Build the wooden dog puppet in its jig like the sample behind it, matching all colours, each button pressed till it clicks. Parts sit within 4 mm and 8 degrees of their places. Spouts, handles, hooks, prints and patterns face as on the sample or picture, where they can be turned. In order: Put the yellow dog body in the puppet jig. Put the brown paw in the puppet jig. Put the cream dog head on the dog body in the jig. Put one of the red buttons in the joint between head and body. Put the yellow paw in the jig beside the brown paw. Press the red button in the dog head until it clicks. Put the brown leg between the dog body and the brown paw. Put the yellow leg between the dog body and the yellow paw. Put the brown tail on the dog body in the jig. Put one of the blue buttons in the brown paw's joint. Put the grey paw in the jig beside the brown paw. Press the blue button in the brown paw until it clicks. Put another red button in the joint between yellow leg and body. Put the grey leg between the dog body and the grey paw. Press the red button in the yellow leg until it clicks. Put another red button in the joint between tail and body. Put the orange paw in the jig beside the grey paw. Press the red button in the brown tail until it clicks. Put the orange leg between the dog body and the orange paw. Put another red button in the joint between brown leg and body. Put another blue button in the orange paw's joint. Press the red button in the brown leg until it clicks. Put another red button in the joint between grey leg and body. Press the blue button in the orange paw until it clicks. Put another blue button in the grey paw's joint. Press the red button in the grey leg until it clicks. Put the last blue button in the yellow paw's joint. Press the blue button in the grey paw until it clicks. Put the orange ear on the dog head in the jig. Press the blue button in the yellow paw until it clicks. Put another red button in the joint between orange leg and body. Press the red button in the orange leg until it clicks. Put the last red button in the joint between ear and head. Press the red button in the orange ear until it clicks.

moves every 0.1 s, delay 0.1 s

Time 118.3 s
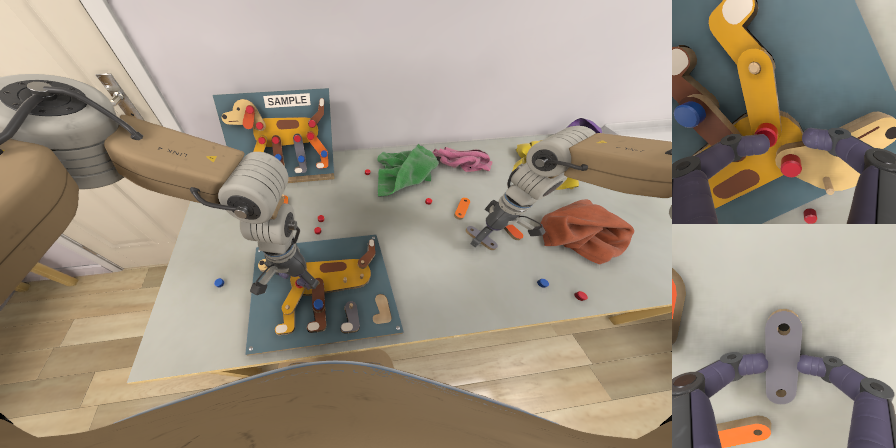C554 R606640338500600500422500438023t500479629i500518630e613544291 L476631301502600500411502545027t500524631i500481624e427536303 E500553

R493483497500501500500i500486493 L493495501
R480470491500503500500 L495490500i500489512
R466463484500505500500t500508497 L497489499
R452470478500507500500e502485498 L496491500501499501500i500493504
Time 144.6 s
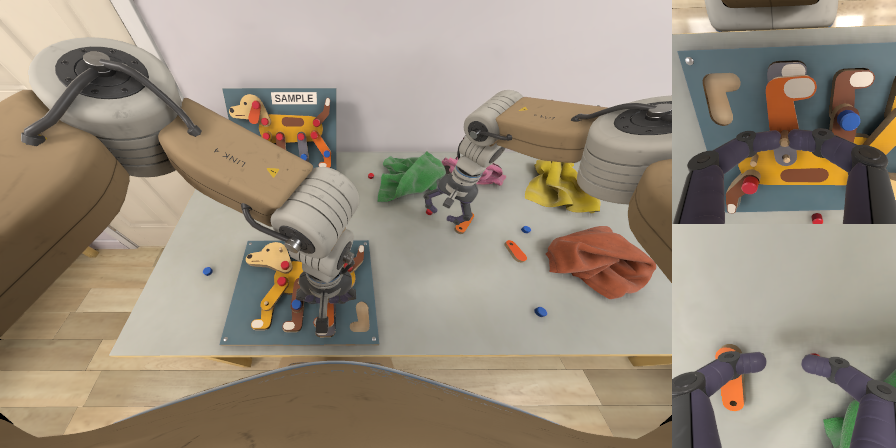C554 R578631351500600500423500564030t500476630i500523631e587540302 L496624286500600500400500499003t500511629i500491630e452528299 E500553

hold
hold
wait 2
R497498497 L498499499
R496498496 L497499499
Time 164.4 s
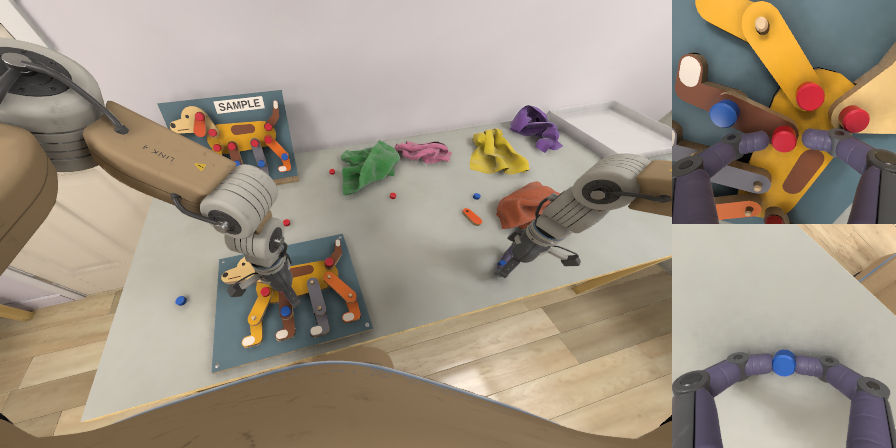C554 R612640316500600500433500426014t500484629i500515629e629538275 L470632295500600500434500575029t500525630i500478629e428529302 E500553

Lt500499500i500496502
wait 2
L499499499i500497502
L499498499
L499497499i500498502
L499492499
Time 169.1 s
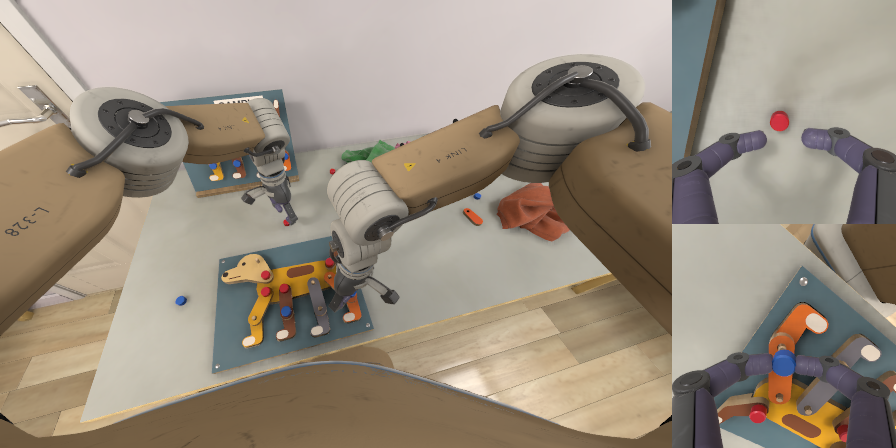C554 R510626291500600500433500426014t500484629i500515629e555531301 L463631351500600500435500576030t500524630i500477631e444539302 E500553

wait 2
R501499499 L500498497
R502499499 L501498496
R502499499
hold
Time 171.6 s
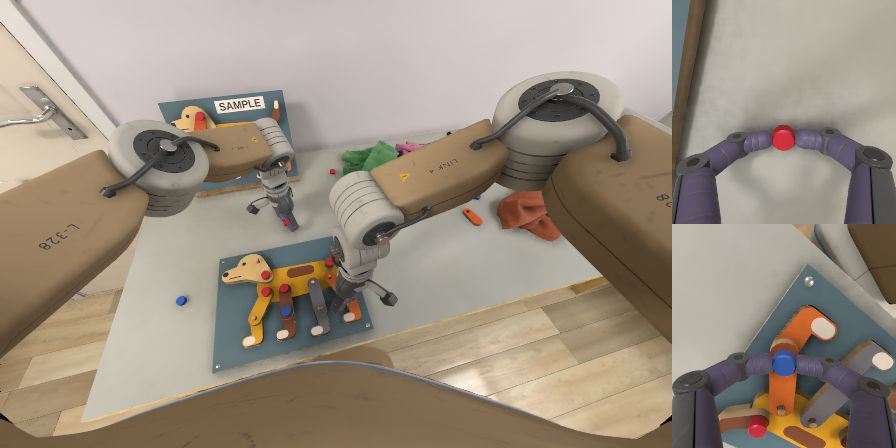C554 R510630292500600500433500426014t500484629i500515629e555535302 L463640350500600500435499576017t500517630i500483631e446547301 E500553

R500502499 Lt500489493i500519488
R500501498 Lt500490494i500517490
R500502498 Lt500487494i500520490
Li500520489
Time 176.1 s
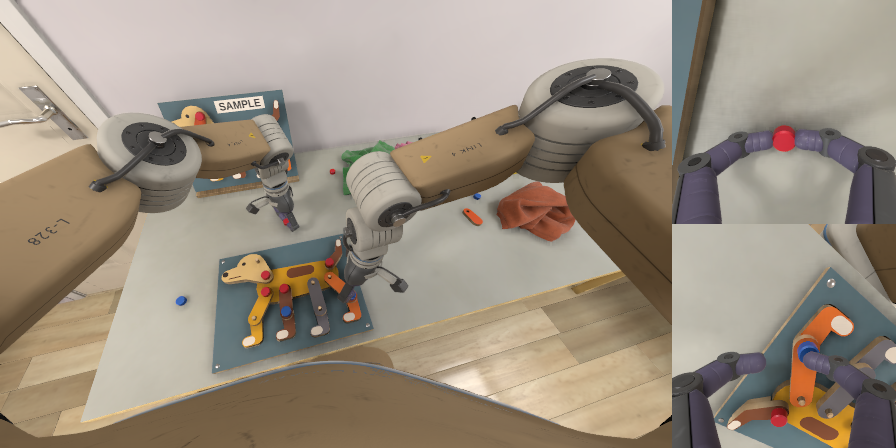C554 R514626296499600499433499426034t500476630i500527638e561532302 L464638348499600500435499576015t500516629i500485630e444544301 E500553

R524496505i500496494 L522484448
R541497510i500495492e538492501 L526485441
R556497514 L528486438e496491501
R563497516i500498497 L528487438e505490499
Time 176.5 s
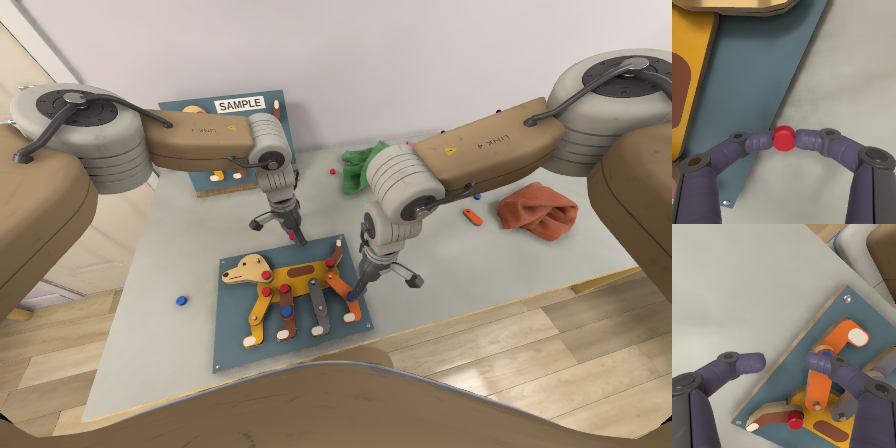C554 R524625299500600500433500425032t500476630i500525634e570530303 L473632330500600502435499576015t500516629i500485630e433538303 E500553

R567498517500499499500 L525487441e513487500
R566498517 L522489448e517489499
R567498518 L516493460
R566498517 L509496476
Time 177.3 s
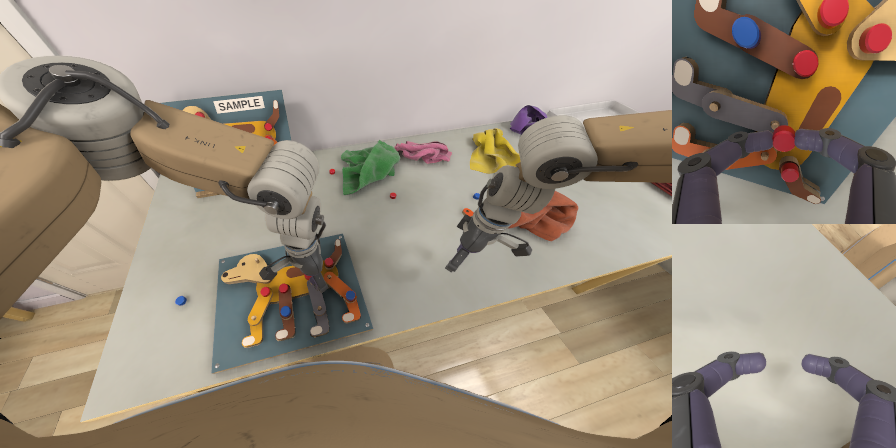C554 R577624314500600500434500425031t500476630i500523631e615527288 L485626301499600501435499576015t500516629i500485630e438532302 E500553

R566498518
R566498517501499499500
R566498517 Li500521487
R564497518501499499500e503509498
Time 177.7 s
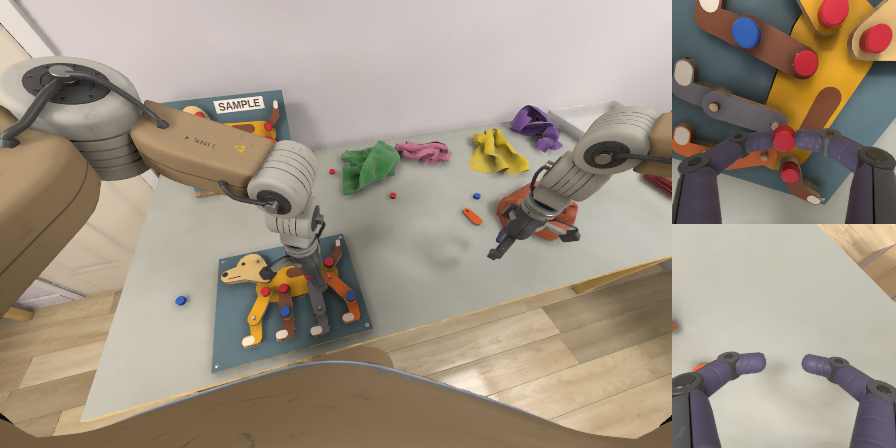C554 R605624322500600500435499424030t500476630i500523631e625528279 L485626301499600500435499576015t500516629i500485630e438532302 E500553

R560498517
R554498515
R538497511
R522497507e490508511
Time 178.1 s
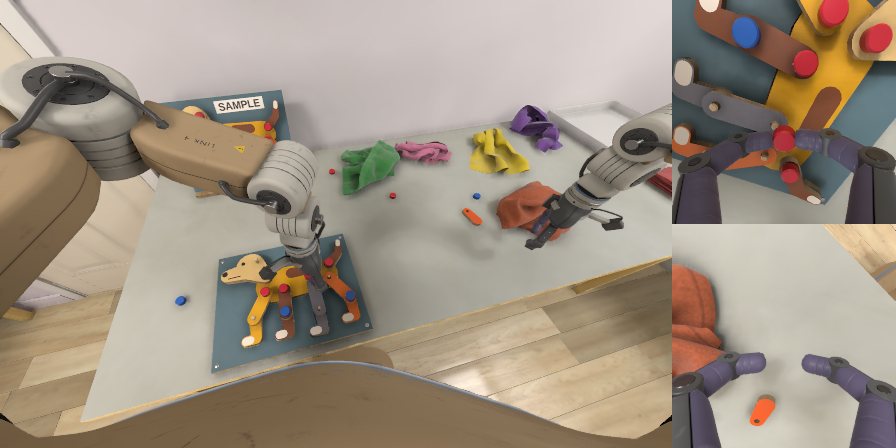C554 R630624329499600500435499424030t500476630i500523631e625531279 L485626301499600500435499576015t500516629i500485630e437532302 E500553

R507498503e494509507
R501499499500499499500e495505504
hold
hold
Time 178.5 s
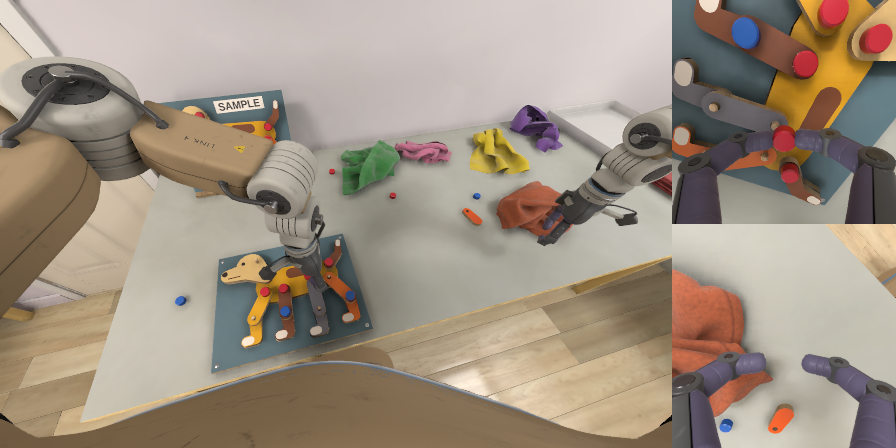C554 R636624331500600500436500423030t500476630i500523631e624534281 L485626301499600500435499576015t500516629i500485630e437532302 E500553

hold
R498498499
R497498499
R496498498 L499499499
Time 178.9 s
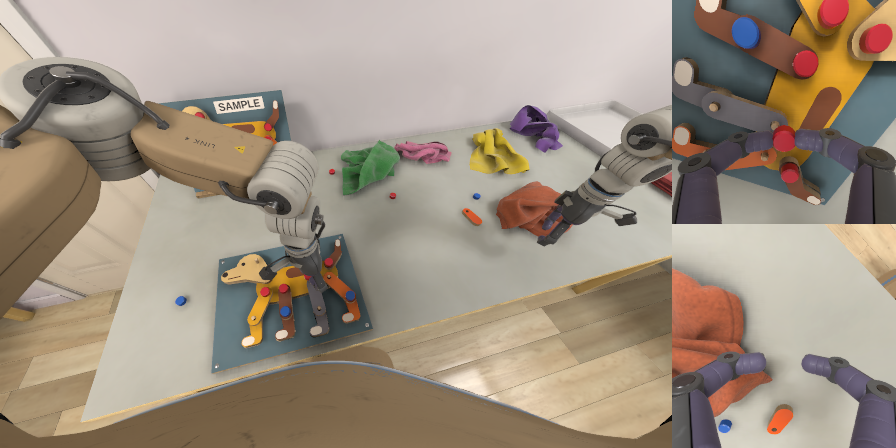C554 R636624331500600500436500423030t500476630i500523631e623533281 L485626301499600500435499576015t500516629i500485630e437532302 E500553

L499499500
hold
hold
hold
B500498503
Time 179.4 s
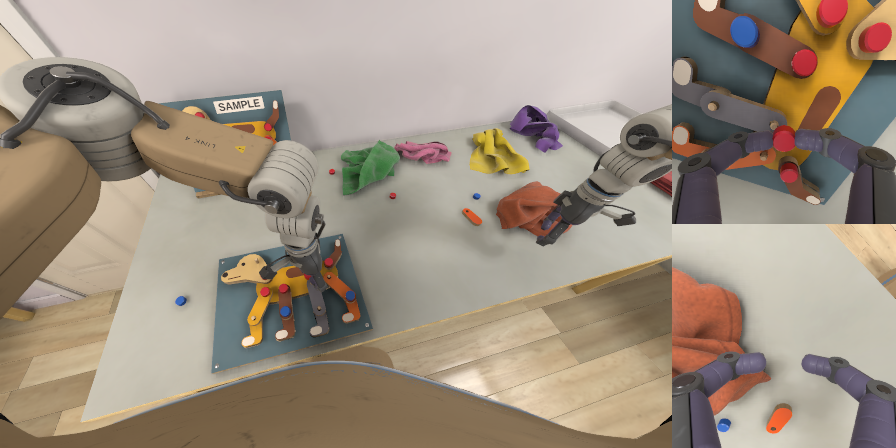C554 R635624331500600500436500423030t500476630i500523631e624533281 L485626302499600500435499576015t500516629i500485630e437532302 E500553

B501492514
B503482532
L500499499 B504472548
B505465560
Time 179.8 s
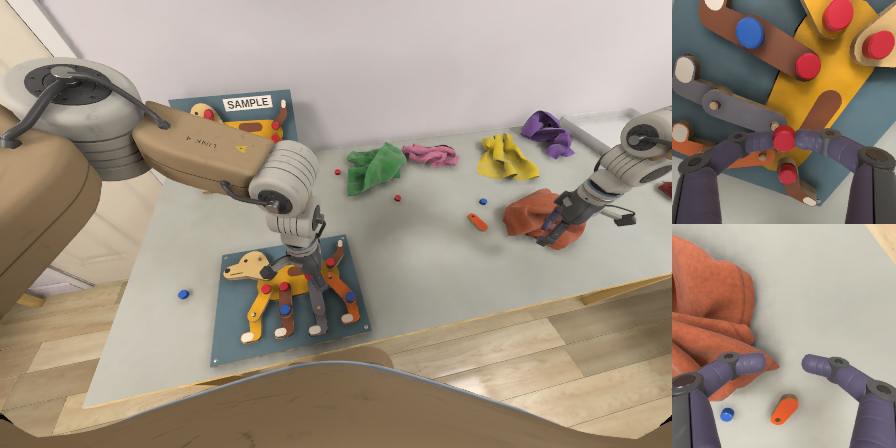C554 R636624331500600500436500423030t500476630i500523631e624534279 L485626302500600500435499576015t500516629i500485630e439532304 E500553

B506460569
B507459571
B507462567
B506467557
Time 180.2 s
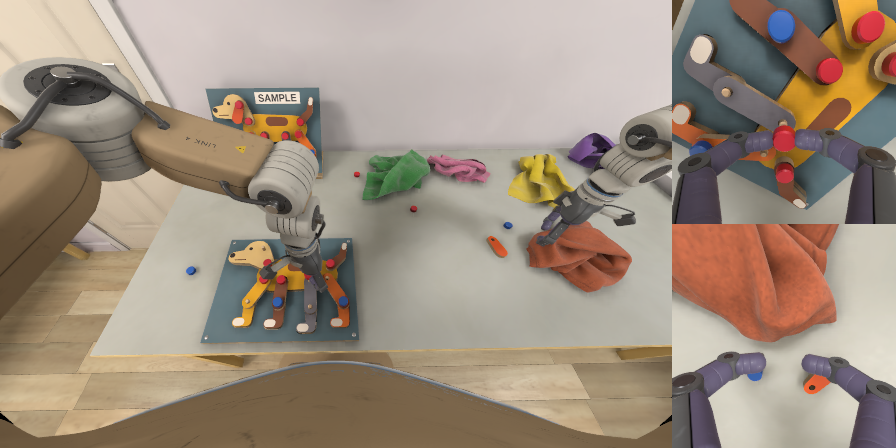C554 R635624331500600500436500423030t500476630i500523631e623534278 L485626302499600500435499576015t500516629i500485630e437532304 E500553

B504476541
B502485525
hold
hold
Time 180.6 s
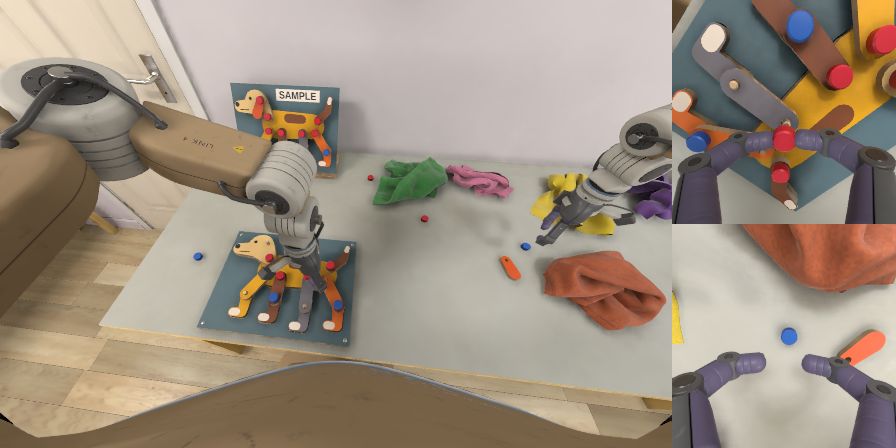C554 R635624331500600500436500423030t500476630i500523631e623533280 L484626301499600500435499576015t500516629i500485630e436532302 E500553

hold
hold
hold
R499500498 L499500500
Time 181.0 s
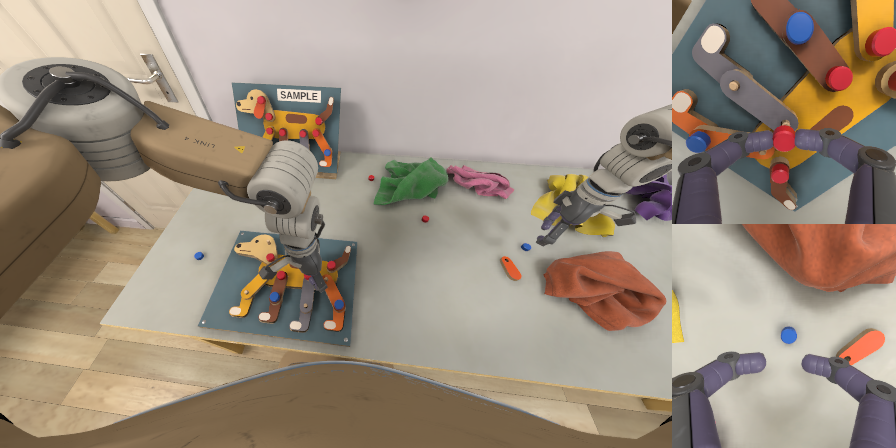C554 R635624331500600500436500423030t500476630i500523631e624533281 L485626301499600500435499576015t500516629i500485630e437532302 E500553

R498502497500499500500 L498502500
R497508496500498500500 L498505500
R497515495500497500500 L499506499
R498522495500497500500 L499505499
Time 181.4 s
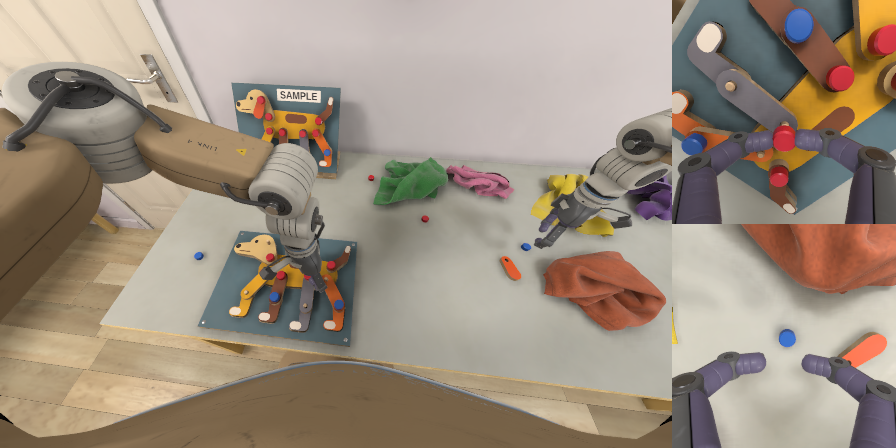C554 R635627330500600500438500422030t500476630i500523631e624534281 L485628302499600500435500576015t500516629i500485630e437533302 E500553

R499525496 L499503499
R499524498
R498519499
R498512499
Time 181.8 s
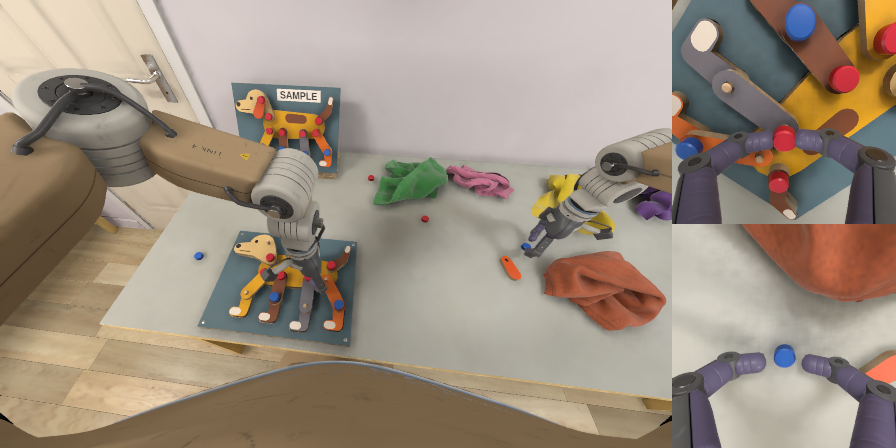C554 R635638329500600499439500421030t500476630i500523631e623540282 L484629302499600500435499576015t500516629i500485630e438535302 E500553

R499505498
hold
hold
Rt500505500i500495500
Rt500511500i500489500 L499500500
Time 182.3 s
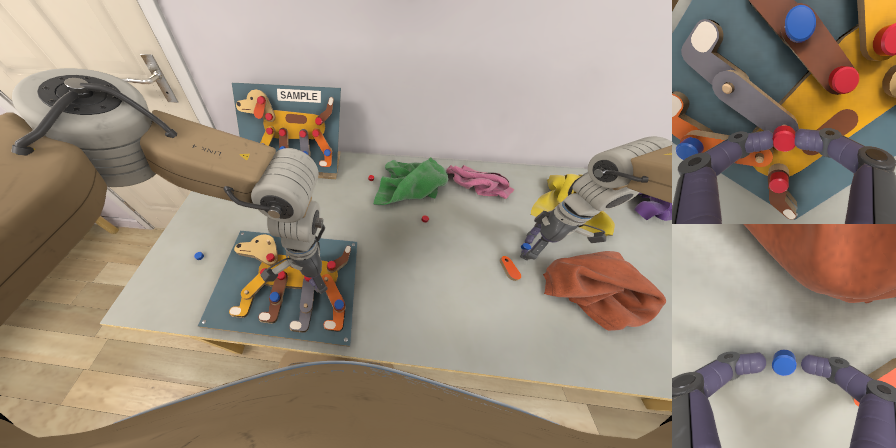C554 R635640329500600500439500421030t500476630i500523630e622542283 L485629302499600500435499576015t500516629i500485630e438535303 E500553

Rt500508501i500492501 L498501500
Rt500503498i500493497 L498501499
Rt500506495i500487492 L498502499500500499500
Rt500510492i500481487 L499502499
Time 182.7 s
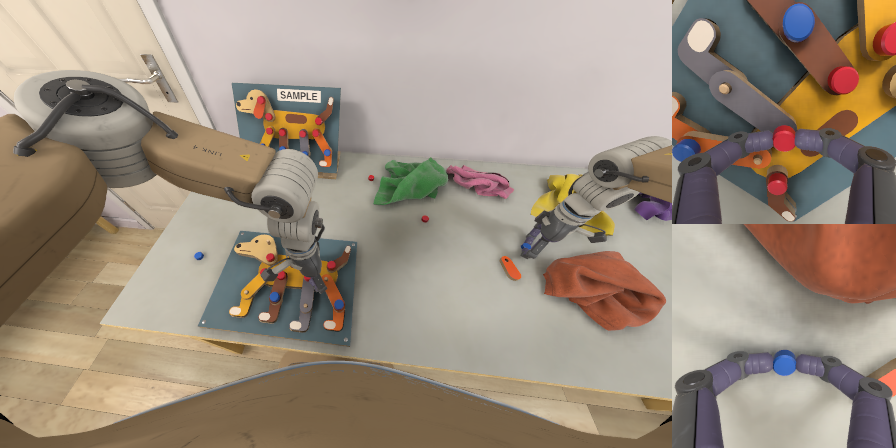C554 R635640329500600500439500421017t500483630i500517631e622542283 L484630302499600500435499576015t500516629i500485630e438535303 E500553

Rt500510494i500483490 L499502499
Rt500512495i500481490 L500502499
Rt500512494 L499502499
Ri500480489
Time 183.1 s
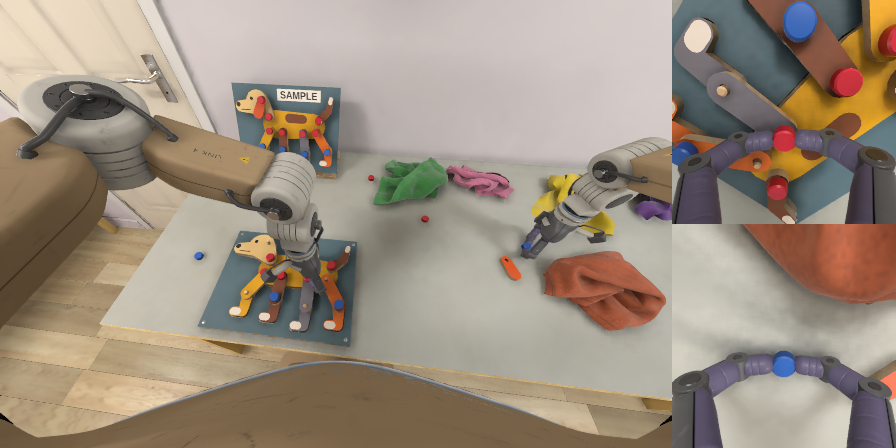C554 R635640329500600500439500421015t500484628i500516629e622543283 L484631302500600500435500576015t500516629i500485630e437536303 E500553

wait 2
L499499499t500494497i500512494
Lt500501500i500501500
L499498499t500502500i500498500
Lt500504500i500496500
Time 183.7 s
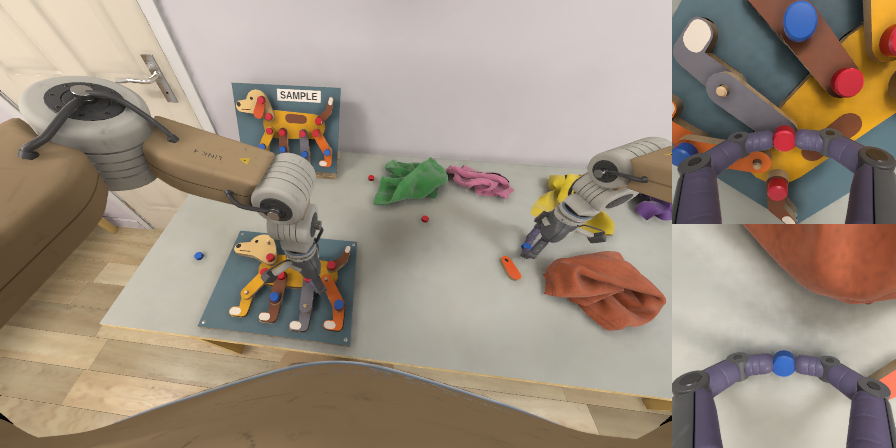C554 R635640329500600500439500421015t500484629i500515629e622543283 L484631302500600500435500576016t500517629i500485630e437536303 E500553

Lt500507501i500493500
L499497499t500506500i500494500
L499492499t500503500
L498488501
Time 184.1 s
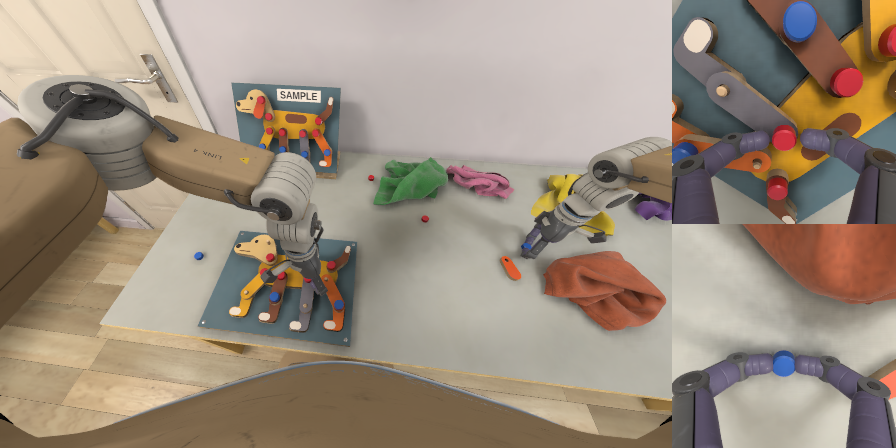C554 R635640329500600500439500421015t500484629i500515629e622542282 L484631302500600500435500576028t500523630i500478630e437536303 E500553

L494489505
L490493509
L490498509
L493502507
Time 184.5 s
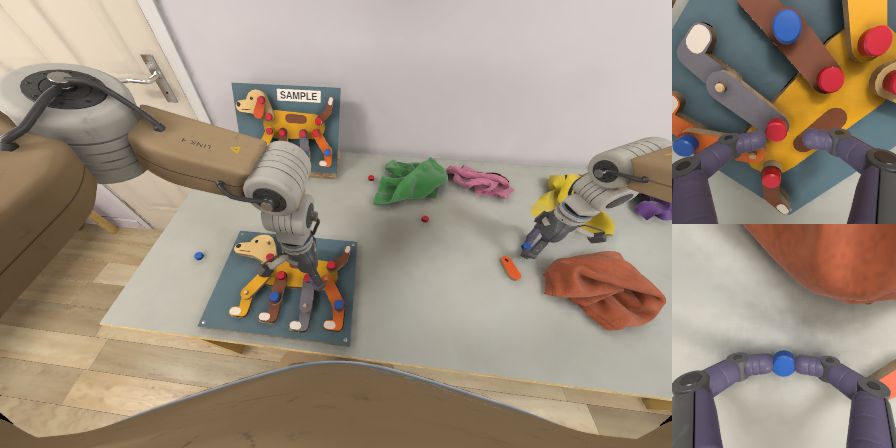C554 R635640329500600500439500421015t500484629i500515629e622542283 L482627304500600500435500576031t500524630i500477630e434533303 E500553

L496507502
L498510500
L498511499i500500502
L498512500i500499504
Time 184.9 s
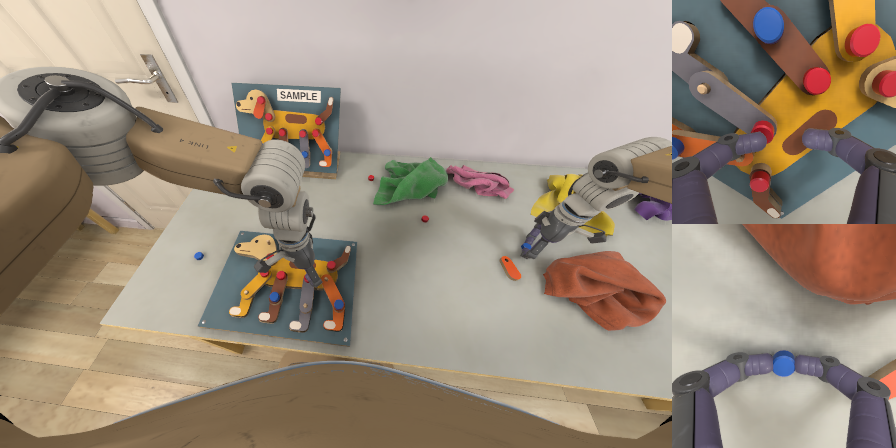C554 R635640329500600500439500421015t500484629i500515629e622543283 L481629306501600500435501576030t500524630i500478627e433535303 E500553

L497512501i500498506
L496512501i500497509
Li500497510
Li500497512
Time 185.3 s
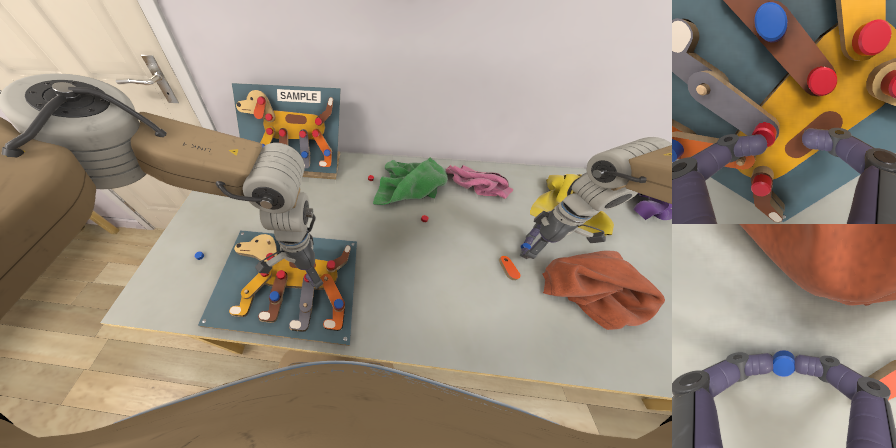C554 R635640330500600500439500421015t500484629i500515630e622543284 L481631306502600499435502576029t500524630i500478623e433536304 E500553

Li500496513
Li500495514
L496509502i500494514
R499497500 L495503502i500494515
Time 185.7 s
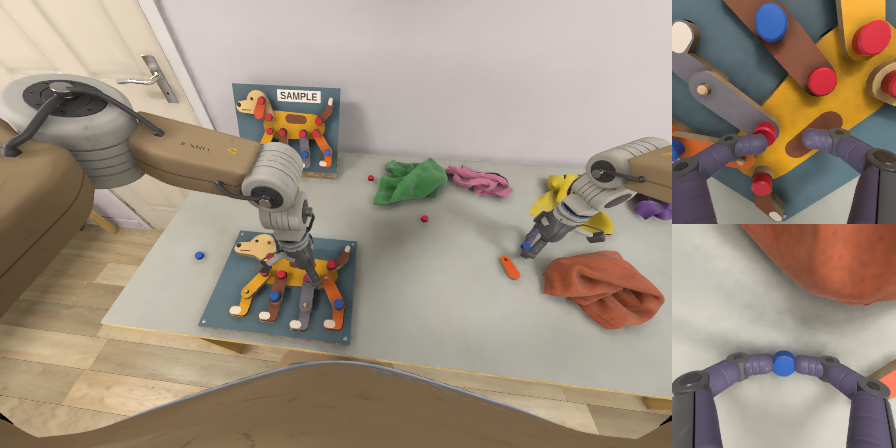C554 R635640330500600500439500421015t500484629i500515630e621543284 L481630306502600499435502576029t500524630i500479625e432536304 E500553

R498495500 L495495502
R494491498 L496491501
R488487495 L497490500i500496507
R473484490 L495491501i500497503
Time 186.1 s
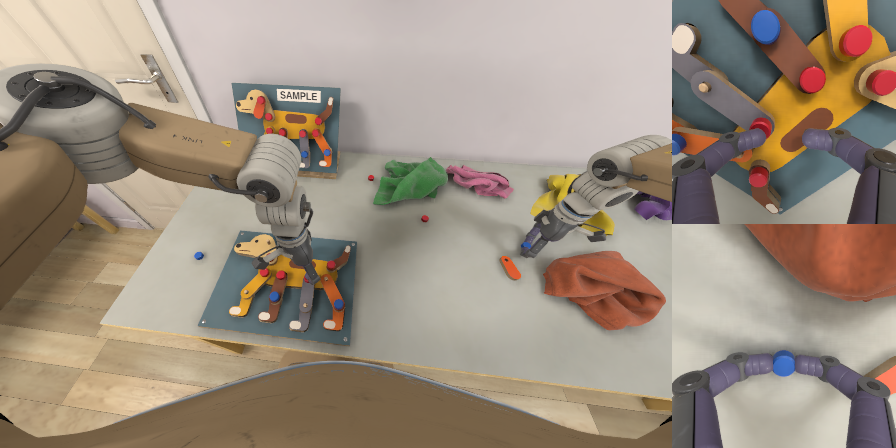C554 R634639329500600500439500421015t500484629i500515630e622542283 L480627307501600499435501576032t500524630i500475636e432533303 E500553

R456484485 L491493504501500501500i500500498
R442485481 L480495515501499501500i500503493
R435485479 L467497526i500504492
R433485479e494492506 L458498534500498500500e473493497
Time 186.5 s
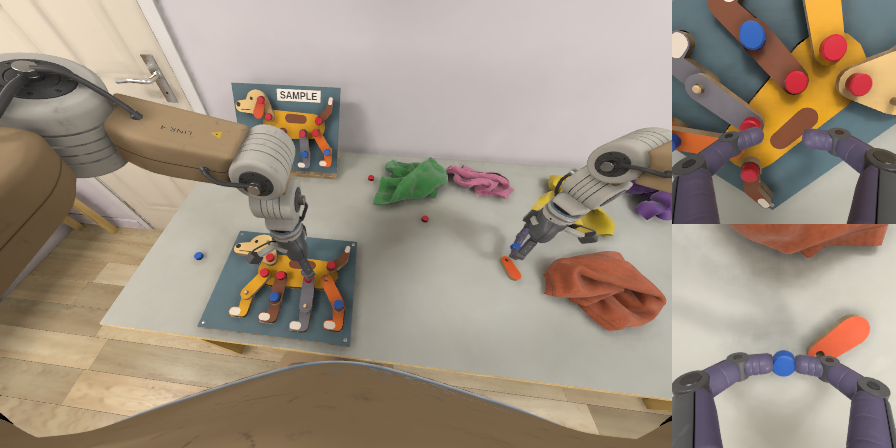C554 R618633324501600501439501421015t500484629i500515630e627537277 L476625310500600500435500576033t500524630i500474636e429531303 E500553

R433486479e489492514 L454498537500498500500
R432487479 L451499539500498500500
R431488478 L451500539
R432491479e469494529 L455505536501498500500
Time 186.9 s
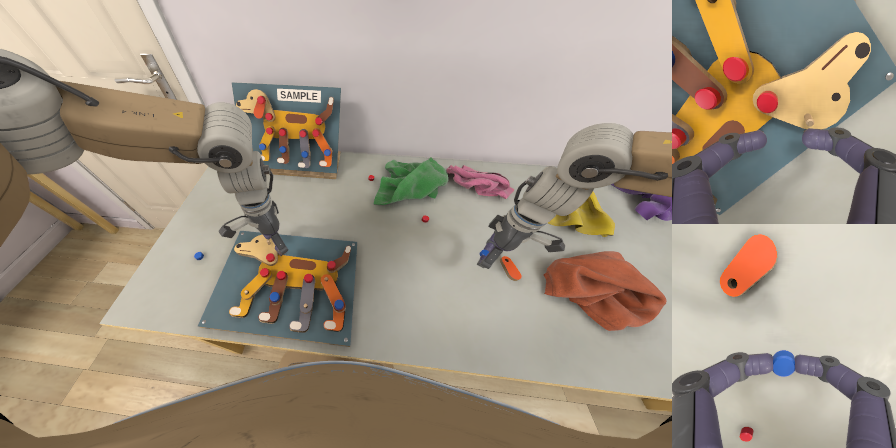C554 R591628316501600501439501421015t500484629i500515630e624534281 L458624325500600500433500574030t500524630i500477631e417529301 E500553

R433496479e461491532 L461509531
R433498479e453496532 L473510520
R433499479e448501530 L486506510
R433499478e445503528 L494503503
